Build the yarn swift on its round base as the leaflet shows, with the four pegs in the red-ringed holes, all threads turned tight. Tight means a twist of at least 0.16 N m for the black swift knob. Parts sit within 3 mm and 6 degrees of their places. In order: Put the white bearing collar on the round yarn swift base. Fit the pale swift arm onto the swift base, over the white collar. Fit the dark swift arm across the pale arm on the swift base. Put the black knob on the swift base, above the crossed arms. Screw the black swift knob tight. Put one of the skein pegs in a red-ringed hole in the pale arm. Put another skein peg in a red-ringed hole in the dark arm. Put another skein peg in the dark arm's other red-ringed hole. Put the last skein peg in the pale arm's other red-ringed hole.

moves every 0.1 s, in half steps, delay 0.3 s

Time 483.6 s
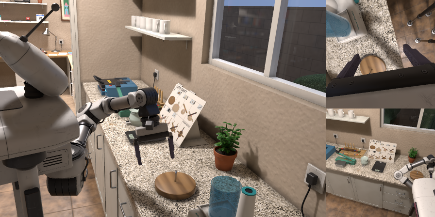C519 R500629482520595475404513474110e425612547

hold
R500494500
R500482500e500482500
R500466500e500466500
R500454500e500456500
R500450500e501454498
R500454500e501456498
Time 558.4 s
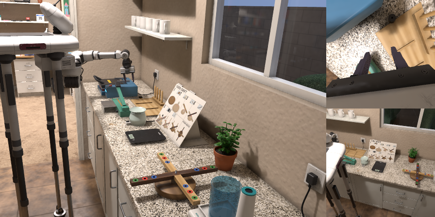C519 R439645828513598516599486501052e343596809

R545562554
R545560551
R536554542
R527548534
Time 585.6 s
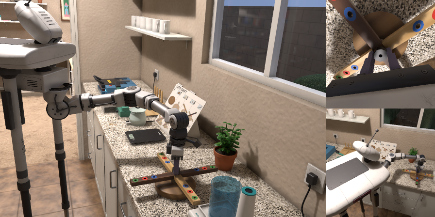C519 R521665524500600500475500403031e468604596

R503502503500606498500
R503502503500608500500
R503502503500608500500
R502502501500608500500
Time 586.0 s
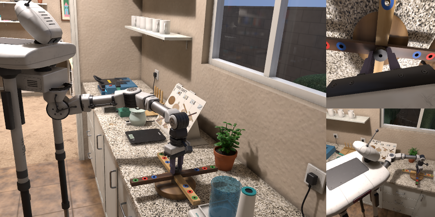C519 R521665524500600500413500450031e468605596

R502502501500608500500
R504502501500608500500
R504502501500608500500
R504502501500606500500
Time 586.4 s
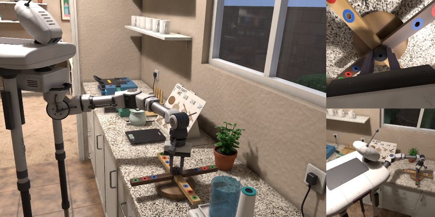C519 R521665524500600500404500529031e468607596

R504502501500606500500
R502502501500608500500
R502502501500608500500
R502502501500608500500
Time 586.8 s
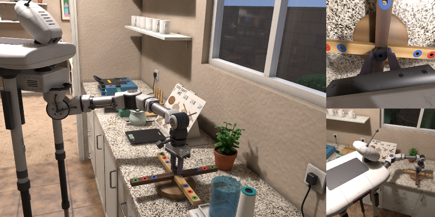C519 R521665524500600500454500589031e468608596

R502502501500608500500
R502502501500608500500
R502502501500582500500
R502502501500540500500
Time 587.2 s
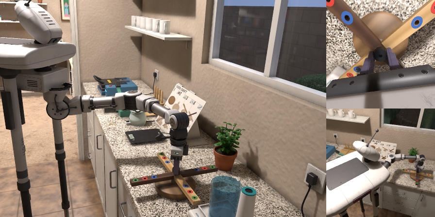C519 R521665524500600500533500594031e468609596

hold
hold
R502502501500500500512
hold
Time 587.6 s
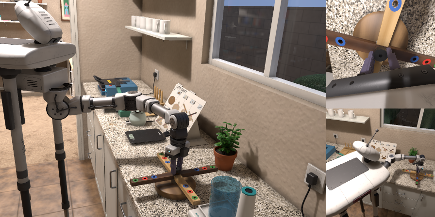C519 R521665524500600500566500575031e468609596

R502502501500498500500
hold
R500500500500492500500
R500500500500454500500
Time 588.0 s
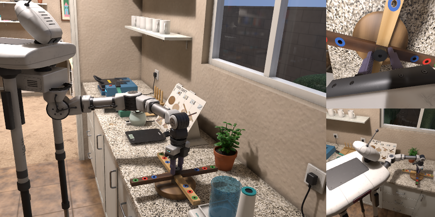C519 R522665524500600500566500575043e468609596

R500500500500414500500
R500500500500396500500
R500500502500394500500
R500500502500394500500
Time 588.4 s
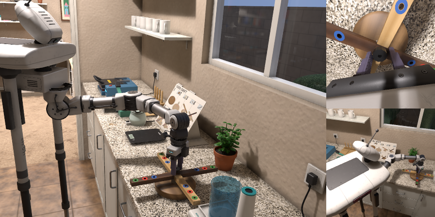C519 R522665524500600500538500593043e468609596

R500500502500392500500
R500500500500392500500
R500498500500392500500e500502500
R500498500500392500500
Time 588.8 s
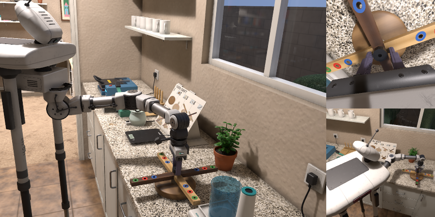C519 R522665524500600500460500591043e468608596

R498500500500392500500
R498500500500394500500
R500500500500394500500
R500500500500392500500
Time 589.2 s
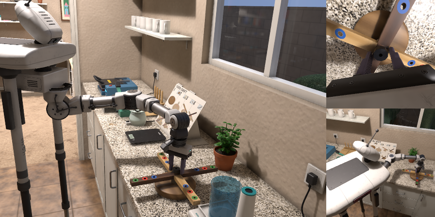C519 R522665524500600501406500534043e468607596

R500500500500392498500
R498500500500392498500
R498500499500392500500
R500500498498392500500
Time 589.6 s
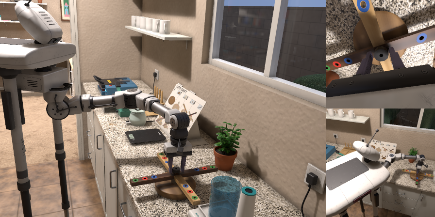C519 R522665524500600500410500456043e468606596

R500500498500392500500
R500500500500394500500
R500500500500394500500
R500500500500392500500
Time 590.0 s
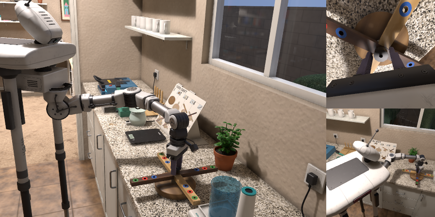C519 R521665524500600500471500404043e468604596

R501500498500392500500
R501500498500392500500e500500498
R500500500500392500500
R500500500500392500500
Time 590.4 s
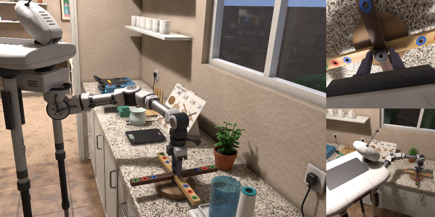C519 R521665524500600500548500413043e467602596

R502498500500394500500
R500500500500394500500
R500500500500400500500
R500500500500436500500
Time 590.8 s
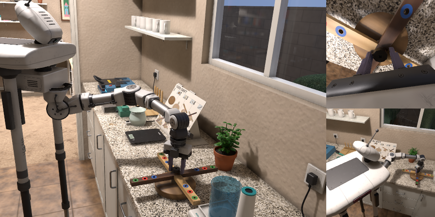C519 R522665524500600500597500474043e467601595

hold
hold
R500500500500500500460
R500500500500500500460
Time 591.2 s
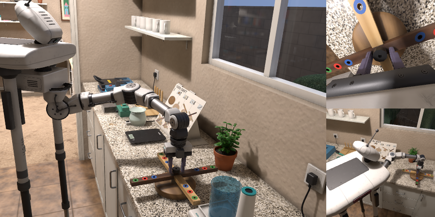C519 R522665524500600501597500522043e467599595

R500500500500500500460
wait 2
R502500500500500500467
R504500499500508500500
R502500500500546498500
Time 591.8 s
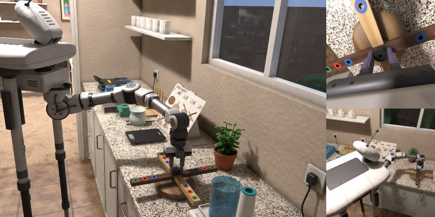C519 R521665524500600501597500522031e467599595

R502500500500586498500
R502500501500604500500
R502500501500606500500
R502500501500608500500
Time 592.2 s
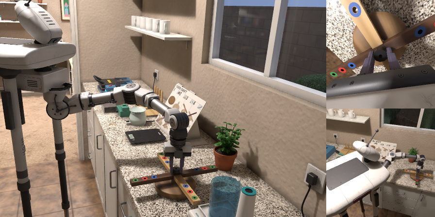C519 R521665524500600501599500490031e467600595

R502500501500608500500
R502500501500608500500
R502500501500608500500
R500500502500608500500
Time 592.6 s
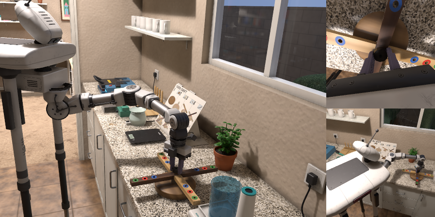C519 R521665524500600501562501421031e467602596

R500500502500608500500
R502500501500608500500
R503500503500608500500
R503500503500608500500
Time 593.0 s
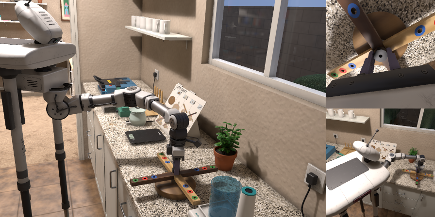C519 R521665524500600500486500401031e468604596

R503500503500608500500
R503502503500608500500
R503502503500608500500
R503502503500608500500
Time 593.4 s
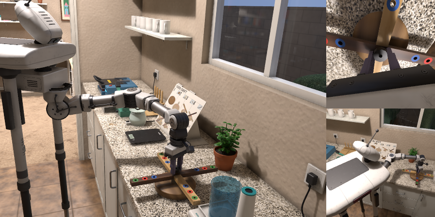C519 R521665524500600500418500442031e468606596

R503502503500606500500
R503502503500606500500
R503502503500608500500
R505502503500608500500
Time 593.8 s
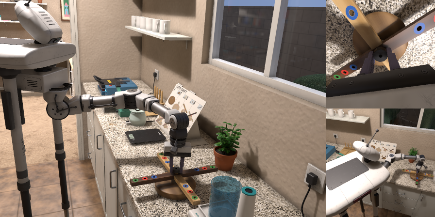C519 R521665524500600500402500519031e468607597

R504502501500608500500
R504502501500608500500
R504502501500606500500
R504502501500606500500
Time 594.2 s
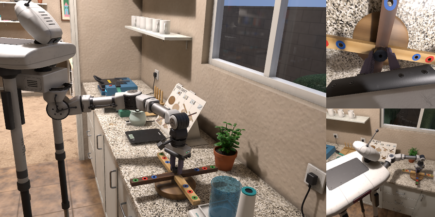C519 R521665524500600500446500584031e468608596

R504502501500608500500
R504502501500608500500
R504502501500600498500
R504502501500562498500
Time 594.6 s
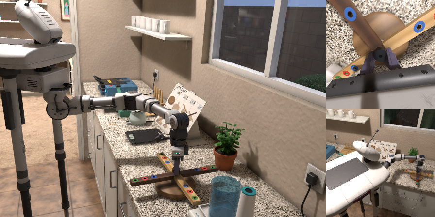C519 R521665524500600500524500597031e468609596

R504502501500522500500
hold
hold
R504502501500498498512
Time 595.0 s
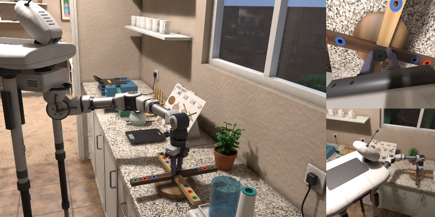C519 R521665524499600500566500575031e468610596

hold
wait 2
R500500500500500500500
hold
R500498500500492500500
